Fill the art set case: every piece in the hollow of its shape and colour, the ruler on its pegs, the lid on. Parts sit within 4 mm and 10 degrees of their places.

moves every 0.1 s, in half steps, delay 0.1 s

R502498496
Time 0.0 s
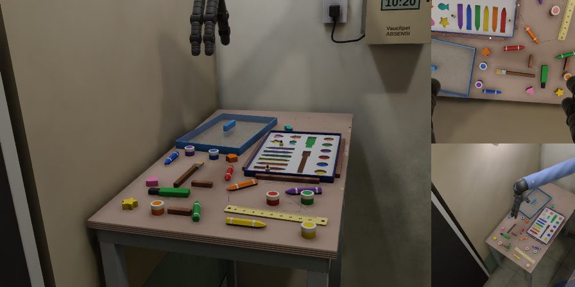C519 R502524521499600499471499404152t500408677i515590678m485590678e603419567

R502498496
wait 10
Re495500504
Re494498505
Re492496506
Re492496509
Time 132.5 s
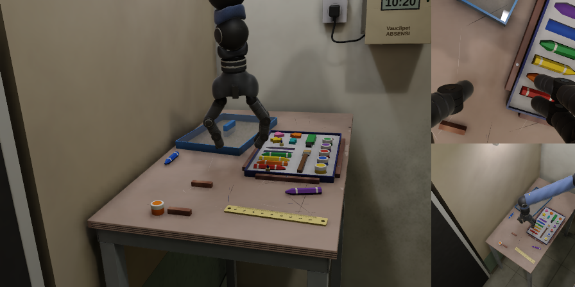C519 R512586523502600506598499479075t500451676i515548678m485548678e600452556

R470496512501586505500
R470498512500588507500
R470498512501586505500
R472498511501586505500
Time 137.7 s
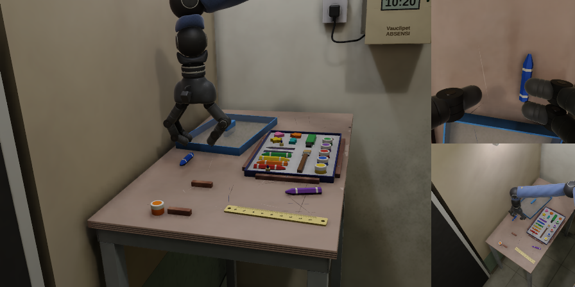C519 R488588536500600500405500532041t500467659i515531661m485531660e591470549

R499460497t500503499i500494499m500494499e486456501
R502476497t500504500i500496500m500496500
R503490499t500506500
Rt500503500i500500499m500500499
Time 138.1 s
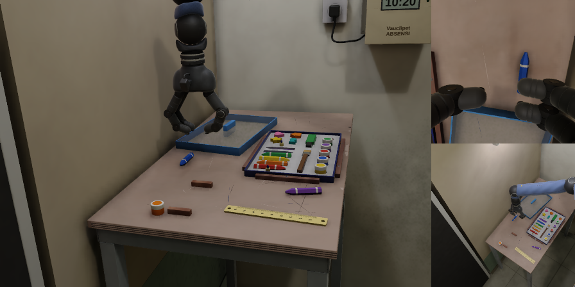C519 R488583535500600500405500532030t500472658i515524660m485524660e591464550

Rt500503499i500499499m500499499
R502500497t500503500i500496500m500496500
R502514497t500504501
R501530498t500504501
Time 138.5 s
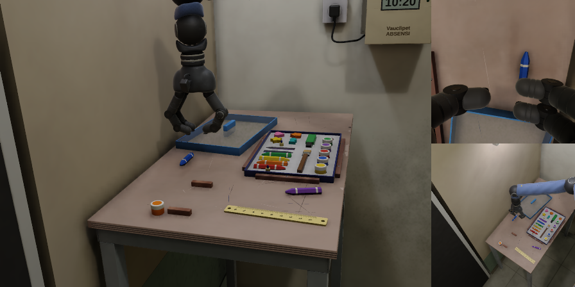C519 R488585536500600500405500532023t500476658i515521660m485521660e590465550

R495538501t500500499i500499500m500499500
R486538508t500502498i500498499m500498499
R475534518t500500499i500499500m500499500
R470524524t500502500i500498500m500498500
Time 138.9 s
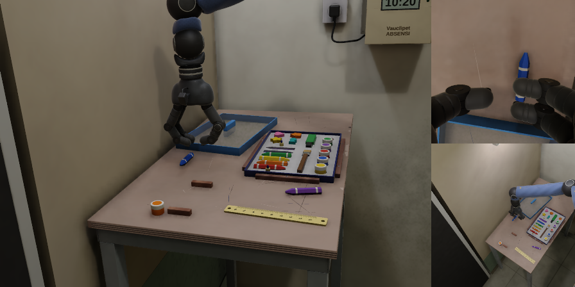C519 R485594538500600499405501532019t500478657i515519660m485519660e586470546

R473512519t500501501i500500501m500500501
R483504513
R492500505i500501500m500501500
hold
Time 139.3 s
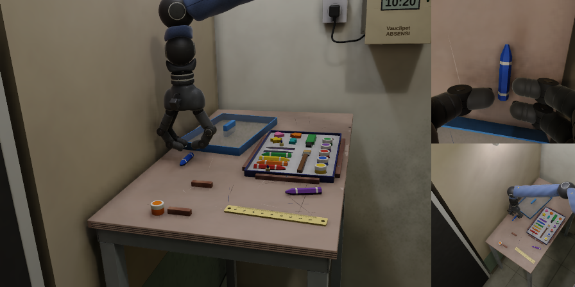C519 R480597542500600499405500532018t500479658i515519660m485519660e582471543

hold
R501508498
R498520499
R498520499
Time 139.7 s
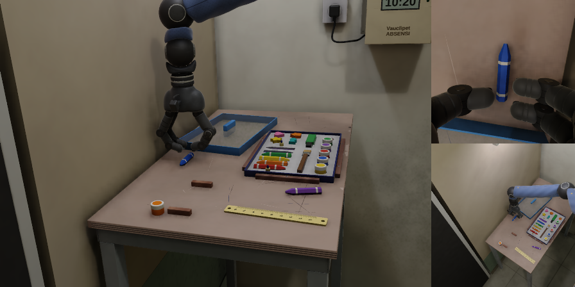C519 R480599542500600500405500532018t500479658i515520660m485520660e581473542

R501514498e484508488
R502510497
R502508497t500504500i500496500m500496500
R504506498t500505500i500495500m500495500
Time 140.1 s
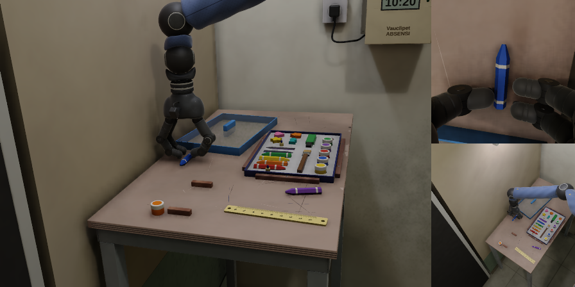C519 R480603542500600500405500532017t500480658i515519660m485519660e580474541

Rt500505500i500495500m500495500
Rt500504500i500495500m500495500
Rt500503500i500495500m500495500
Rt500499500i500499500m500499500
